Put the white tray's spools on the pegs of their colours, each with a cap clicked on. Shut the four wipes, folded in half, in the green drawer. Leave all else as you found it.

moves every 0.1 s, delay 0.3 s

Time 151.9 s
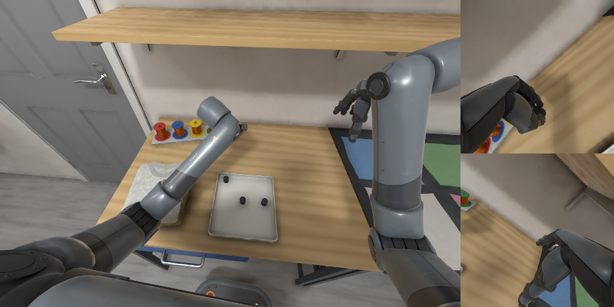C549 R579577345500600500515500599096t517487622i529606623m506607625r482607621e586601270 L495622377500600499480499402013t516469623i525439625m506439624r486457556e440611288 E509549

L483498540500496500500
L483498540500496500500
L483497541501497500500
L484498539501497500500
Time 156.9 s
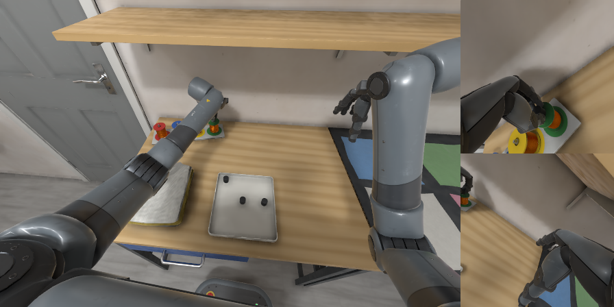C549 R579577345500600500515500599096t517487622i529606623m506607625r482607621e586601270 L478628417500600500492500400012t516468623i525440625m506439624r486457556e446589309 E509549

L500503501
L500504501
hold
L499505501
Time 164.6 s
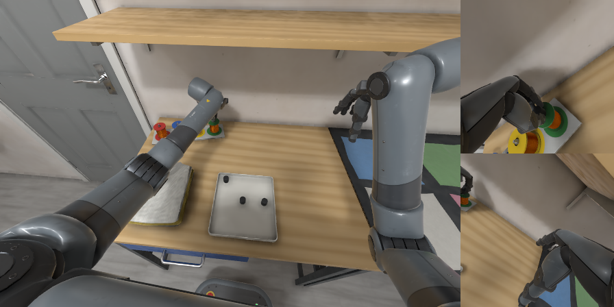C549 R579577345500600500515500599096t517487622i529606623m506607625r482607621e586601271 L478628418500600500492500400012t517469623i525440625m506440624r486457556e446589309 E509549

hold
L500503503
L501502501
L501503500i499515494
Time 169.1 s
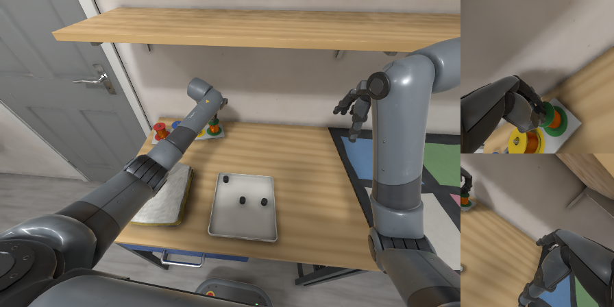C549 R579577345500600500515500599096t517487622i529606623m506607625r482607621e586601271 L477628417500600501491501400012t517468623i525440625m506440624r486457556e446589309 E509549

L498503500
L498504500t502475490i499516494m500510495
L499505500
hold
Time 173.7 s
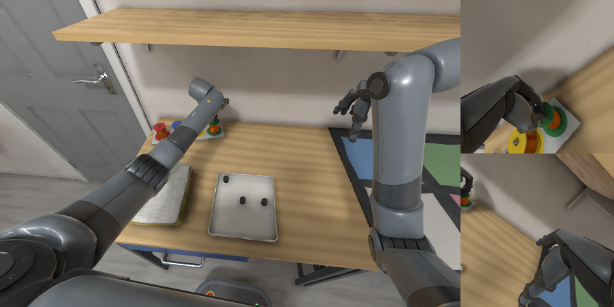C549 R579577345500600500515500599096t517487622i529606623m506607625r482607621e586601271 L478628417500600500491500400012t515468623i525440625m506439624r486457556e447589309 E509549

hold
L500506499
L499508500
L499510500
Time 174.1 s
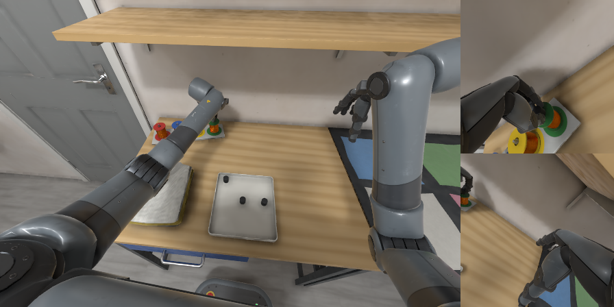C549 R579577345500600500515500599096t517487622i529606623m506607625r482607621e586601271 L478628417500600500491500400012t516468623i525440625m506439624r486457556e447589309 E509549

L499511500
hold
L499512500
L499513500
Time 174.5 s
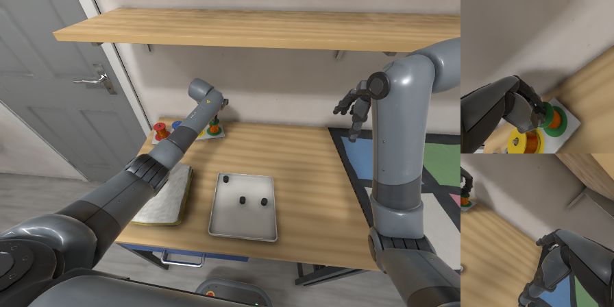C548 R579577345500600500515500599096t517487622i529606623m506607625r482607621e586601271 L478628418500600501491501400012t516468623i525440625m506440624r486457556e447589309 E509549

L499514500
hold
Lt504472489i499516494m500513494
L499515500
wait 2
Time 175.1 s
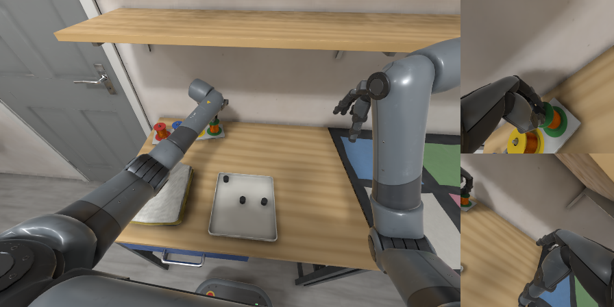C548 R579577345500600501515499599096t517487622i529606623m506607625r482607621e586602271 L478628418500600501491501400012t516469623i525441625m506440624r486457556e447589310 E509549

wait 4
L499514500
L499511500
L499509500
L499506500
L499503499
L499500499
L499498500
L500496499
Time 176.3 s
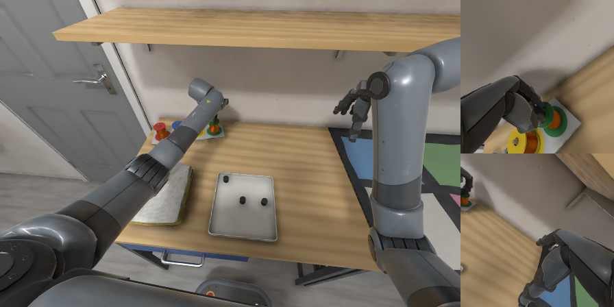C549 R579577345500600500515500599096t517487622i529606623m506607625r482607621e586601271 L478628417500600500491500400012t516468623i525440625m506440624r486457556e447589309 E509549

L500494499
hold
L500495500
L500496499t504474490i499516494m500513494
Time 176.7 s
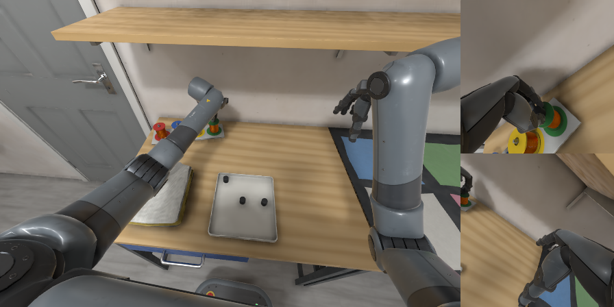C549 R579577345500600500515500599096t517487622i529606623m506607625r482607621e586601270 L478628417500600500491499400012t516468623i525440625m506439624r486457556e446589308 E509549

hold
hold
L500499499
hold
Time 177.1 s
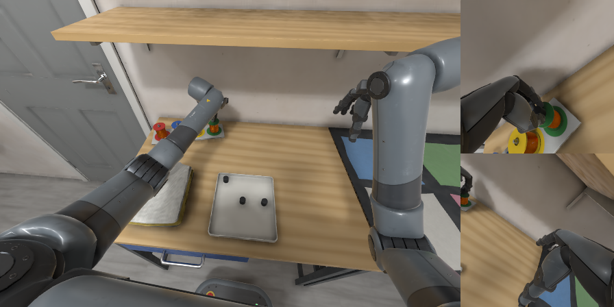C549 R579577345500600500515500599096t517487622i529606623m506607625r482607621e586601270 L478628417500600500491500400012t516468623i525440625m506439624r486457556e446589308 E509549

hold
hold
L500499499500500500500
hold
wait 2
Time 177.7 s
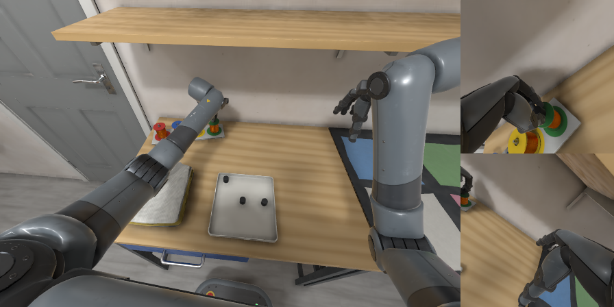C549 R579577345500600500515500599096t517487622i529606623m506607625r482607621e586601270 L478628417500600500491500400012t516469623i525440625m506440624r486457556e446589308 E509549

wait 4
Lt503476491i499514494m500512494
Lt501488497i499507498m500506498
Lt500501500i500499500m500500501
Lm500499500
Lt500501500i500498500m500498500
Lt500502500i500498500m500498499
L500500500t500503500i500497500m500497500
Lt501507500i501491499m500492499r500501504
Lt501505500i501492499r500502506
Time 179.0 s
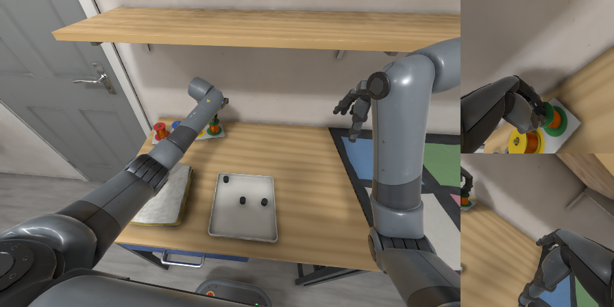C549 R579577345500600500515500599096t517487622i529606623m506607625r482607621e586601270 L478628417500600500491500400016t516471623i525438625m506438625r486457556e446589309 E509549

Li500495500m500496500r500502508
Li500499500
Lr500500504
hold
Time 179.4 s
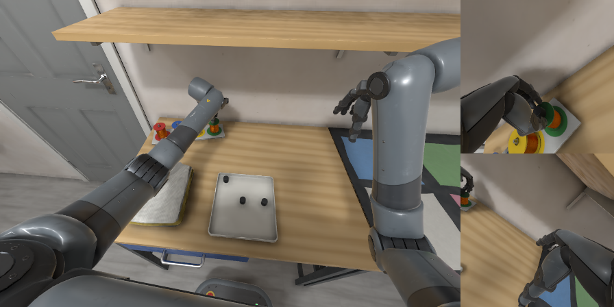C549 R579577345500600500515500599096t517487622i529606623m506607625r482607621e586601270 L478628417500600500491500400030t517477623i526430624m506430624r487459561e447589309 E509549

Lr500500502
hold
Li500499500m500499500
L500493499t500501500i500498500m500498500
L500482499i500499500m500499500
L502478490t500502500i500498500m500498500
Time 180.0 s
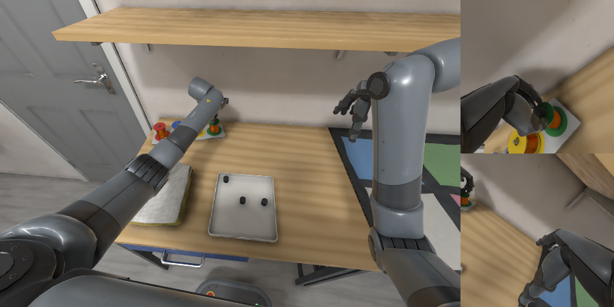C549 R579577345500600500515500599096t517487622i529606623m506607625r482607621e586601270 L478628417500600500491500400031t517477623i526430625m506430625r487460567e447589309 E509549

L507483475500501500500m500498500
L510492463
L512498458
L513503456499501500500
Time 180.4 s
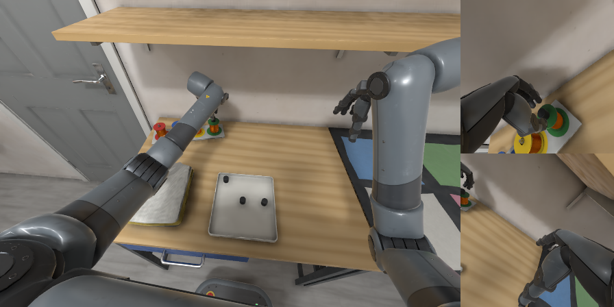C549 R579577345500600500515500599096t517487622i529606623m506607625r482607621e586601270 L479622415500600500491500400033t517478623i526428625m506429625r487460567e445589308 E509549

L513504455
L513504455499501500500
L514504455499501500500
L514503456499502500500
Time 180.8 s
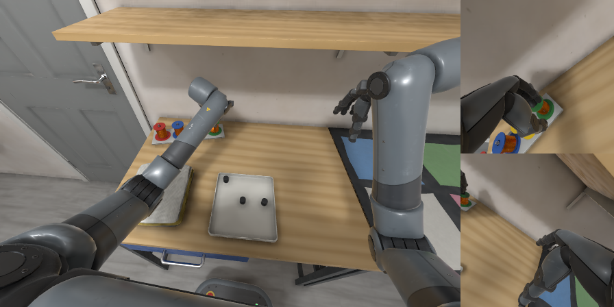C549 R579577345500600500515500599096t517487622i529606623m506607625r482607621e586601270 L484620399500600501490501401035t517479623i526427625m506427625r487460567e442601299 E509549

L514504455
L513504455499501500500e496515476
L514504455
L514503455499501500500
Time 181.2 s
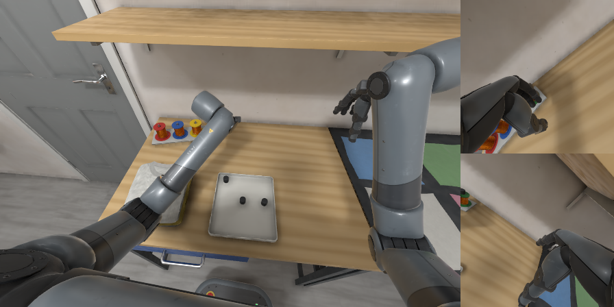C549 R579577345500600500515500599096t517487622i529606623m506607625r482607621e586601270 L489621380500600501488501401035t517479623i526427625m506427625r487460567e440610288 E509549

L514504455499502500500
L514504455
L514504456
L513503456499501500500e493506482
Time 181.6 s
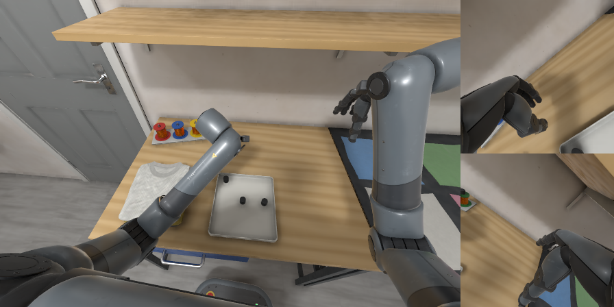C549 R579577345500600500515500599096t517487622i529606623m506607625r482607621e586601270 L495622361500600501487501401035t517479623i526427625m506427625r487460567e439617278 E509549

L514503456e491505483
L514507457500501500500e494506481
L515513459
L515519465499501500500
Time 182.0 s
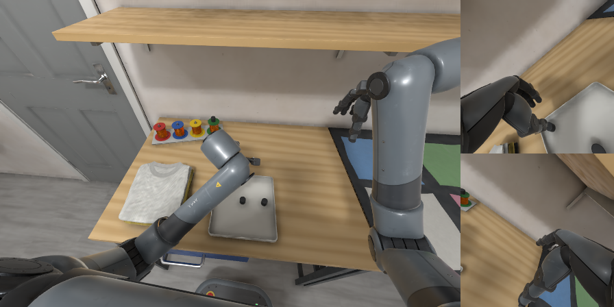C549 R579577345500600500515500599096t517487622i529606623m506607625r482607621e586601270 L501624342500600500485500401035t517479623i526427625m506427625r487460567e437621268 E509549

L514523473
L509525484
L504522494
L501515499
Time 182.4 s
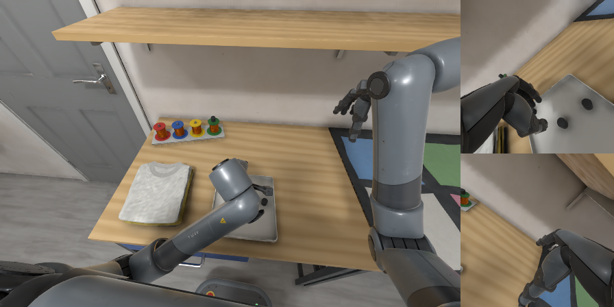C549 R579577345500600500515500599096t517487622i529606623m506607625r482607621e586601271 L507628325500600501483501401035t517479623i526427625m506427625r487460567e435623259 E509549

hold
hold
L500500500
L500502500
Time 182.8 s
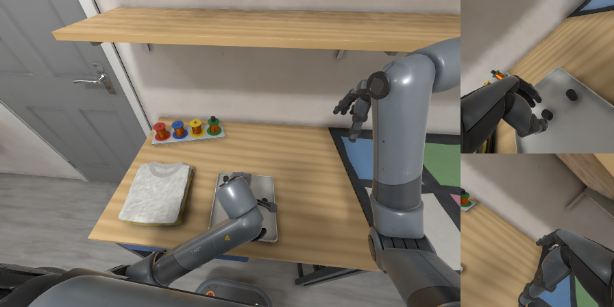C549 R579577345500600500515500599096t517487622i529606623m506607625r482607621e586601270 L509637320500600500483500401035t517479623i526427625m506427625r487460567e433623255 E509549

L501505500
L501509499
L502511499
L501512500
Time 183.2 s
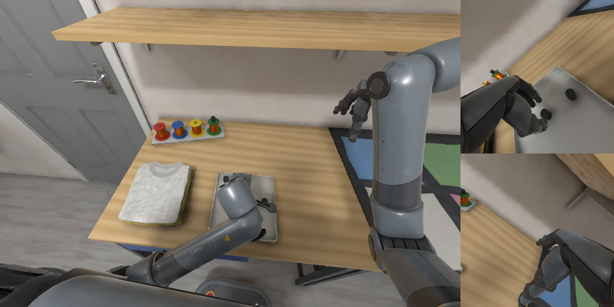C549 R579577345500600500515500599096t517487622i529606623m506607625r482607621e586601270 L509638320500600500483500401035t517479623i526427625m506427625r487460567e433623254 E509549

L500511500
L500509500
L500506500
hold
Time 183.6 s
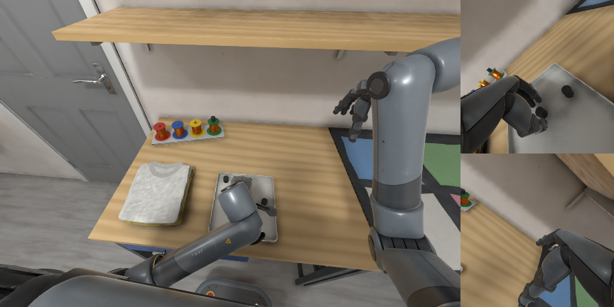C549 R579577345500600500515500599096t517487622i529606623m506607625r482607621e586601270 L510642320500600500483500401035t517479623i526427625m506427625r487460567e432623253 E509549

hold
L500500500
hold
Lt500497500i500503500m500503500
Lt500492500i499508500m500509500
Lt500488500i499512500m500512500
Lt500489500i499512500m500512500
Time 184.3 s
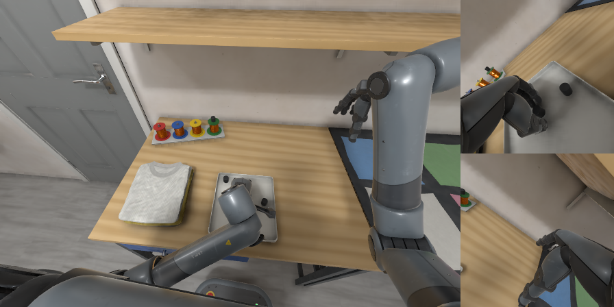C549 R579577345500600500515500599096t517487622i529606623m506607625r482607621e586601270 L510645320500600500483500401035t517479623i526427625m506427625r487460567e432623252 E509549

Lt501497499i500502499m500502499
Lt501489496i500504498m500505497r500500498
Lt503477491i499509496m500510494r500500497
Lt503472489i499513496m500513494
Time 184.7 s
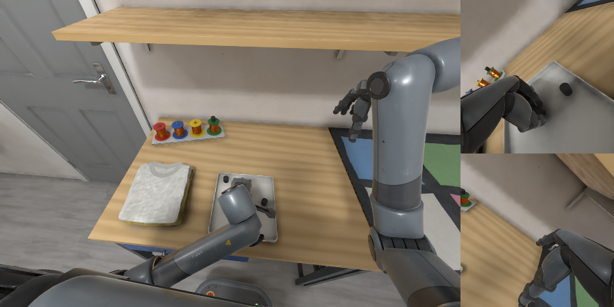C549 R579577345500600500515500599096t517487622i529606623m506607625r482607621e586601270 L510645320500600500483500401015t516470624i525438625m506438626r487460567e432623252 E509549

Lt502477491i499512496m500512495r500500497
Lt501483494i499509497m500510496r500500497
hold
Lr500500497
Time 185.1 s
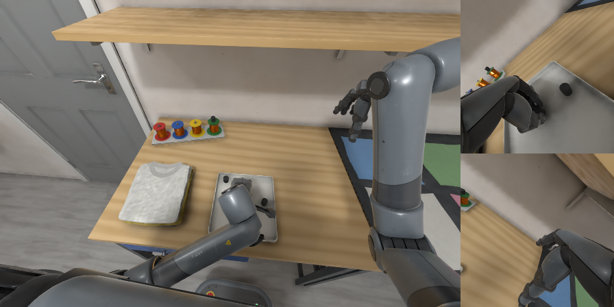C549 R579577345500600500515500599096t517487622i529606623m506607625r482607621e586601270 L510645320500600500483500401012t517467622i525438624m506437624r487460564e432623252 E509549

Lt502483494
hold
Lr500499497
L500498500
L500490500
L499481501
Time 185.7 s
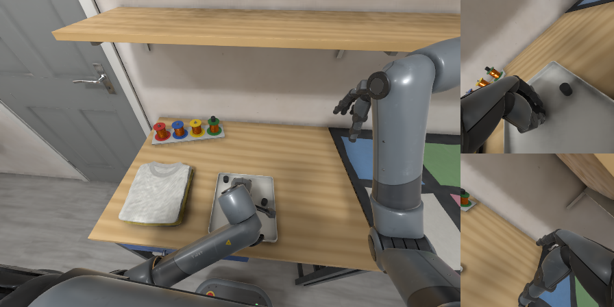C549 R579577345500600500515500599096t517487622i529606623m506607625r482607621e586601270 L510645320500600500483500401013t517467622i525438624m506437624r487460560e432623252 E509549

L497471507r500499499e506499513
L495465514e509498520
L492467524e510496523
L489474533e508495524
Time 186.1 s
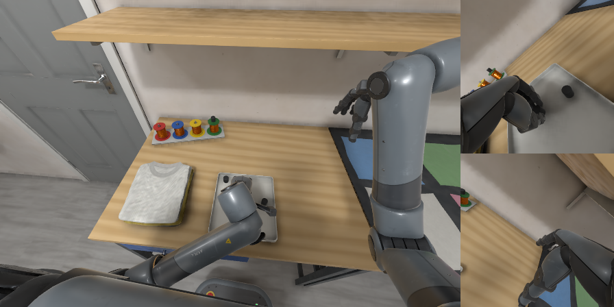C549 R579577345500600500515500599096t517487622i529606623m506607625r482607621e586601270 L510642320500600500483500401013t517467622i525438624m506437624r487459557e433623253 E509549

L486479537e505494525
L483482538
L480488538500499500500
L478494539t502482494i499510497m500511496
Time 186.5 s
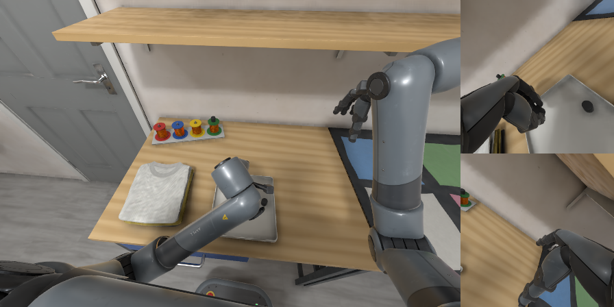C549 R579577345500600500515500599096t517487622i529606623m506607625r482607621e586601270 L507628330500600500483500401013t517467622i525438624m506437624r486458556e436622263 E509549

L476497539501499500500t502479492i499512496m500513495
L475498538501498500500t503476491i499513496m500514494
L475498538t503474489i499513495m500514493
L476498538
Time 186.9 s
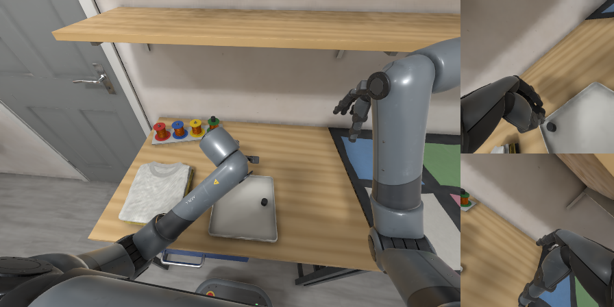C549 R579577345500600500515500599096t517487622i529606623m506607625r482607621e586601270 L499623347500600499484499401013t517467623i525438624m506437624r486458556e436619272 E509549

L476498538501499500500
L476498538500498500500
L476498538
L476498539501499500500
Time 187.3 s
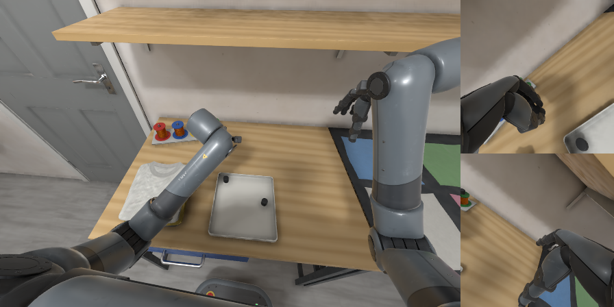C549 R579577345500600500515500599096t517487622i529606623m506607625r482607621e586601270 L488622363500600499486500401012t516467622i525439624m506438624r486458556e434616279 E509549

L476498538501499500500
L476498538501498500500
L476499538
L476499538
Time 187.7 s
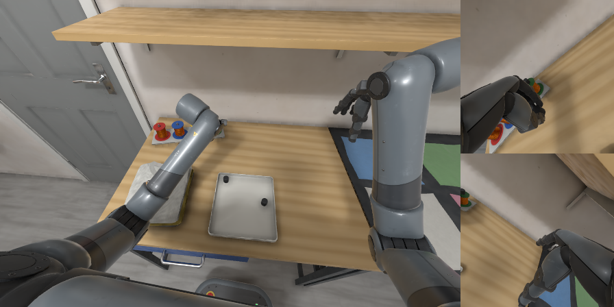C549 R579577345500600500515500599096t517487622i529606623m506607625r482607621e586601270 L478621380500600499488499401012t517467622i525439624m506438624r486458556e433611287 E509549

L476498539501499500500
L476498538501498500500
L479498535
L481499530
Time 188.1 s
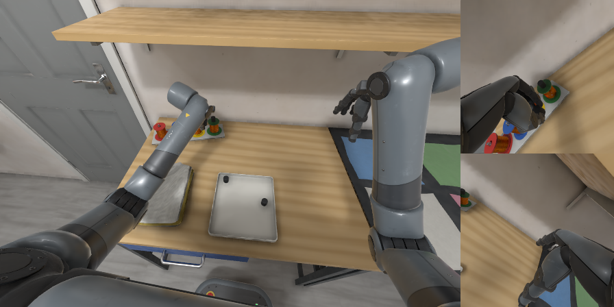C549 R579577345500600500515500599096t517487622i529606623m506607625r482607621e586601270 L467621397500600499489499401012t517467622i525439624m506438624r486458556e432603295 E509549

L488506519
L495513508
L500511501
Lt502481493i499510497m500511495r500499500
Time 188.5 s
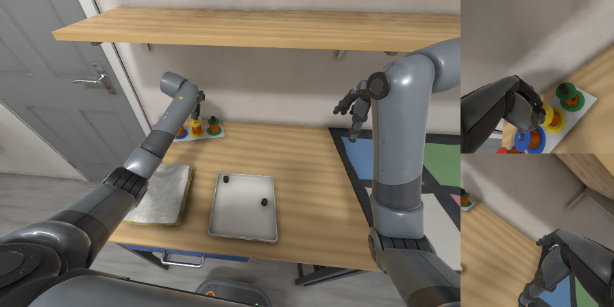C549 R579577345500600500515500599096t517487622i529606623m506607625r482607621e586601270 L458620412501600499491500400012t517467622i525439624m506438624r486458556e433594304 E509549

Lt502484494i499509497m500510495
hold
Lt502483494m500510496
L501501500
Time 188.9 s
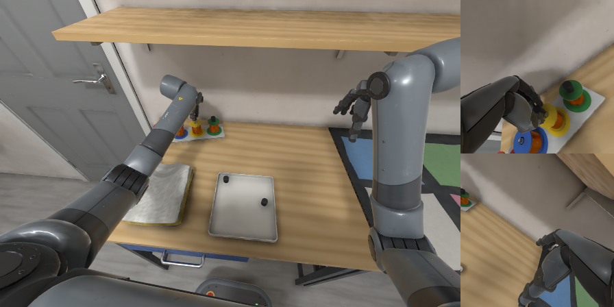C549 R579577345500600500515500599096t517487622i529606623m506607625r482607621e586601270 L456624414500600500491500400012t517467622i525439624m506438624r486457556e433593305 E509549

L502502499
L502502499
L502502499
L501502499
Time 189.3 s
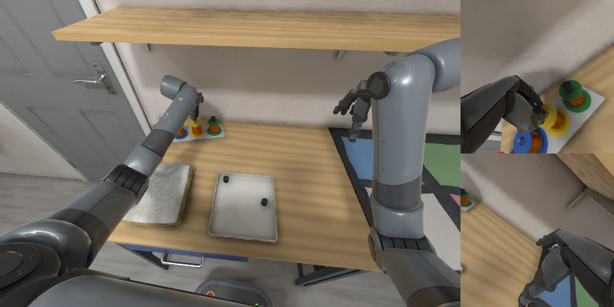C549 R579577345500600500515500599096t517487622i529606623m506607625r482607621e586601270 L456624414500600500491500400013t517467622i525439624m506438624r486457556e433594304 E509549

L500502499
L500502500
L500502500
hold
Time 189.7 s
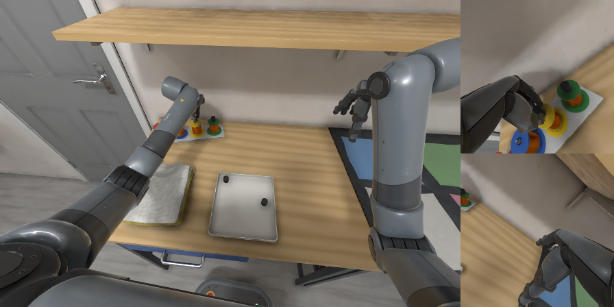C549 R579577345500600500515500599096t517487622i529606623m506607625r482607621e586601270 L457625414500600500491500400013t517467622i525439624m506438624r486457556e434594304 E509549

L500501500
L500502500
hold
L500502499499499500500
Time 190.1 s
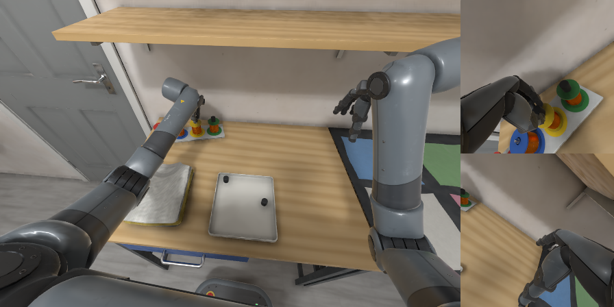C549 R579577345500600500515500599096t517487622i529606623m506607625r482607621e586601270 L457626414500600500491500400013t517467622i525439624m506438624r486457556e434594304 E509549

L500503499
L500503500t502481494m500511495
L500500500500500500500t502479492i499511496m500512494
hold
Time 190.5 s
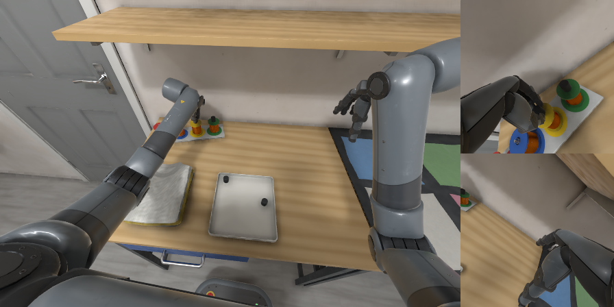C549 R579577345500600500515500599096t517487622i529606623m506607625r482607621e586601270 L457626414500600500492500400013t517467622i525438624m506438624r486457556e434594304 E509549

Lm500512495
hold
hold
L500499499
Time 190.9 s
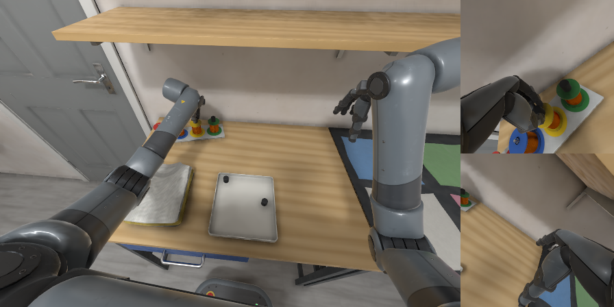C549 R579577345500600500515500599096t517487622i529606623m506607625r482607621e586601270 L457626414500600500492500400012t516467623i525439624m506438624r486457556e434594304 E509549

Lt502483494i499508497m500510495
L499500500
L499501500
L500501500m500510496
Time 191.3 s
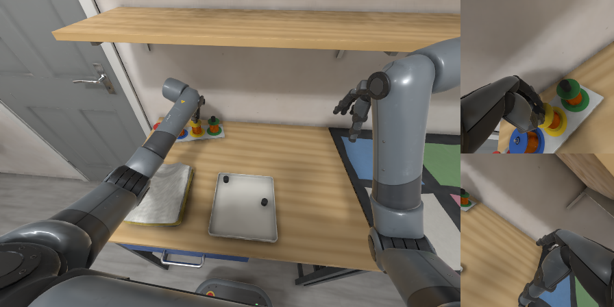C549 R579577345500600500515500599096t517487622i529606623m506607625r482607621e586601270 L457626413500600500492500400012t516467622i525439624m506438624r486457556e434594304 E509549

L500502500
L500502500
L500502500
L500502500
hold
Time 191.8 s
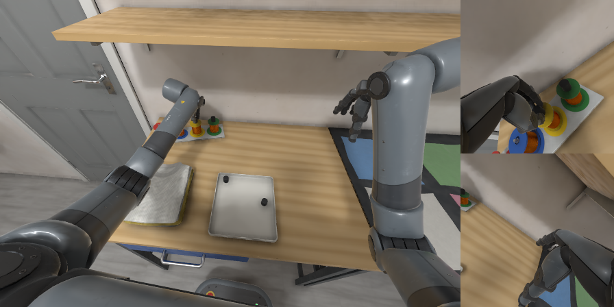C549 R579577345500600500515500599096t517487622i529606623m506607625r482607621e586601270 L457627414500600500492500400013t516467622i525438624m506437624r486457556e434594304 E509549

L500501500
L500502500
hold
L500503500t503482494i499510497m500511495
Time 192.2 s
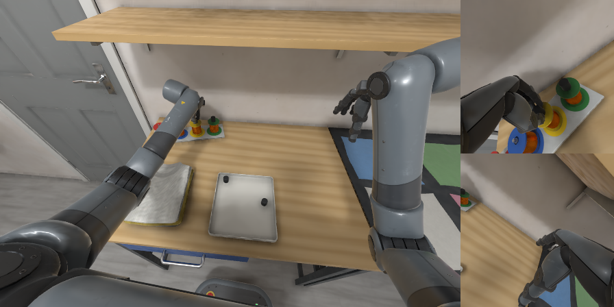C549 R579577345500600500515500599096t517487622i529606623m506607625r482607621e586601270 L457628414500600500492500400013t516467622i525438624m506437624r486457556e434594304 E509549

L500504500t503479492i499511496m500513494
L500500500t503476491i499512496m500514494
Lt503474490i499513496
hold
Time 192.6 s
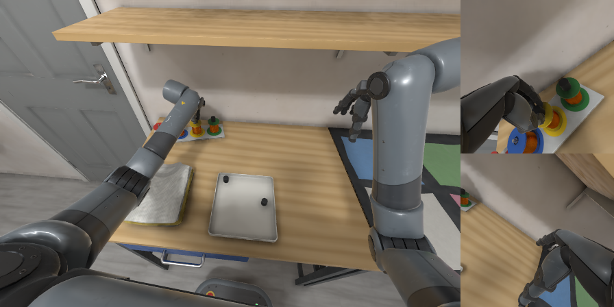C549 R579577345500600500515500599096t517487622i529606623m506607625r482607621e586601271 L457628414500600500492500400013t516467623i525439624m506438624r486457556e434595304 E509549

hold
hold
hold
L499501500t503479492i499511496m500512495
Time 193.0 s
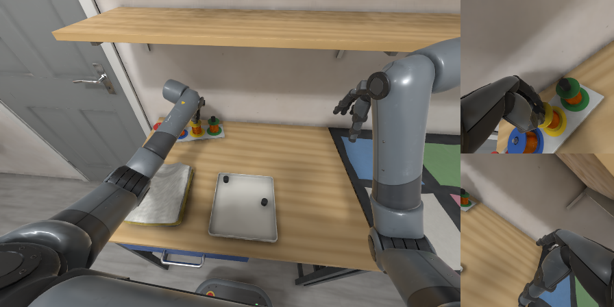C549 R579577345500600500515500599096t517487622i529606623m506607625r482607621e586601270 L457628414500600500492500400012t516467623i525439624m506438624r486457556e434594304 E509549

L500504500t503483495i499509497m500510496
L500507500
L500508499t503480493i499510496m500511495
L500510499t503476491i499511496m500512495
L500511500t503474489i499513495m500514494
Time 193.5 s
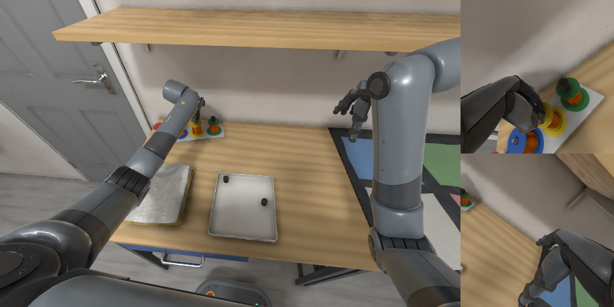C549 R579577345500600500515500599096t517487622i529606623m506607625r482607621e586601271 L457628414500600500492500400013t516468623i525439624m506438624r486457556e434595304 E509549

L500511500
L500512500
hold
L499513500
